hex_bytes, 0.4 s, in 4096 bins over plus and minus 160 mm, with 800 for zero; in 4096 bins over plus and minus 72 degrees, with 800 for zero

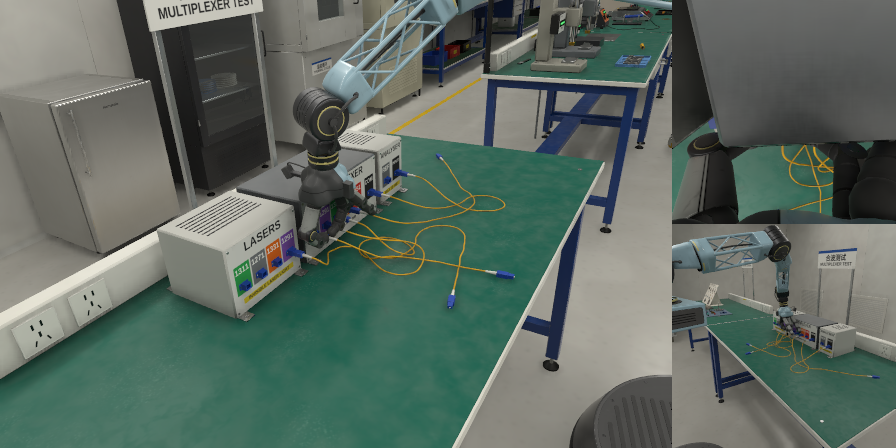R -53 527 957, -3 99 10, 59 -7 81, 5, tips 0 -16 157, 30 127 155, 0 13 160, -30 126 156. Camera 585, -3 46 89, 100 7 0

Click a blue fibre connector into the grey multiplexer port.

8437FC80780181181BFFF800800800800800800800800800800800800
